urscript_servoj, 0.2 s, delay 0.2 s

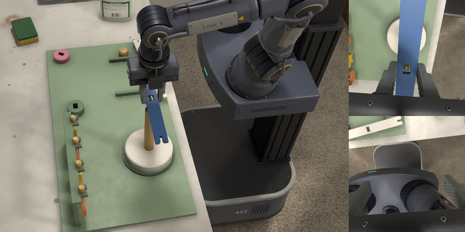R joints -46 -3 -1 105 -14 93 46, 264 -105 331, 0 0 -100, 0 -100 0, 110. L joints 20 6 15 94 -22 79 -90, 400 336 256, 0 0 -100, -100 -2 0, 29. Torso joints 456. Camera 556 1132 1216, -16 -60 -78, -98 18 7
servoj([-0.8050, -0.0557, -0.0171, 1.8272, -0.2452, 1.6230, 0.8068]) # right
rq_move(0) # right
servoj([0.3524, 0.1040, 0.2616, 1.6379, -0.3836, 1.3866, -1.5708]) # left
rq_move(187) # left
set_torso([0.456])

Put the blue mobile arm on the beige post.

servoj([0.3657, 0.1269, 0.2467, 1.7040, -0.3959, 1.2942, -1.5626]) # left
rq_move(255) # left
